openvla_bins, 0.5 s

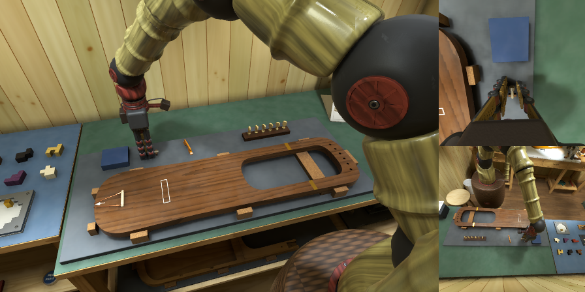R -233 15 841, -1 73 68, -25 -66 71, 22. Camera 622, 0 -73 -68

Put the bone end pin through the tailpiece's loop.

128 128 128 128 128 128 0
